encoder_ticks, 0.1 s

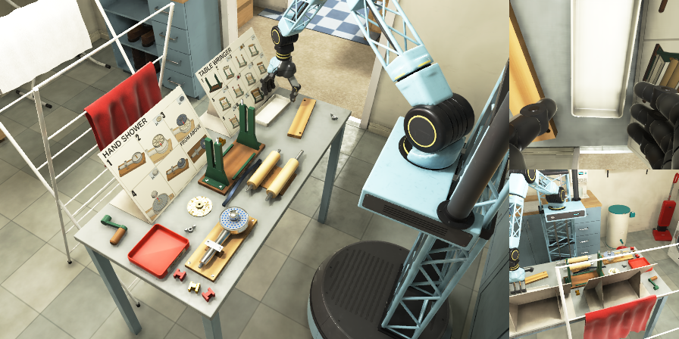R joints 27 52 -2 92 3 36 -27, 704 -349 73, 1 0 -100, 100 -7 1, 95, tips 0 -60 176, 30 58 178, 0 58 178, -30 58 178. Torso joints 583. Camera 64 1009 1160, 34 -60 -73, -87 -49 0
2356,2641,2023,3089,2088,2453,1740,95,0,-60,176,30,58,178,0,58,178,-30,58,178,583

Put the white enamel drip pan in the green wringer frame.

2349,2638,2023,3096,2089,2450,1745,95,0,-61,176,30,58,178,0,58,178,-30,58,178,583
